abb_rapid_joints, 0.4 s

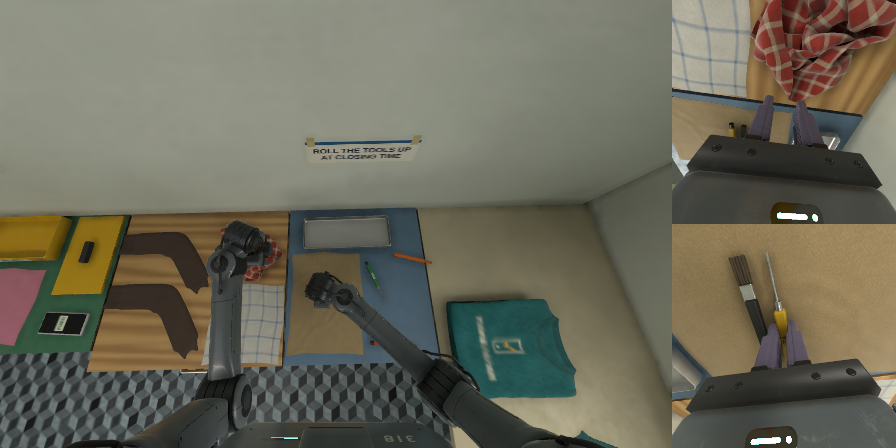R joints 3 1 -48 79 -19 -80 -24, 299 43 18, 0 0 -100, -100 -1 0, 13. L joints -2 -4 7 99 -30 -97 -68, 412 237 115, 0 0 -100, 100 0 0, 30. Torso joints 612. Base. Head 0 69. Camera 216 0 919, 36 0 -93, 0 -100 0
T_ROB_R: MoveAbsJ [3.5,1.0,-48.1,78.9,-18.7,-80.0,-24.1], vmax, fine, tool0;
T_ROB_R: g_MoveTo 12.9;
T_ROB_L: MoveAbsJ [-2.2,-3.6,7.4,98.7,-29.9,-97.0,-67.9], vmax, fine, tool0;
T_ROB_L: g_MoveTo 30.4;
Set_torso [611.9];
Set_base [0.0,0.0,0.0];
Set_head [0.1,68.8];

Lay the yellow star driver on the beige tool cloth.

T_ROB_R: g_MoveTo 27.9;
Set_base [0.0,0.1,0.0];
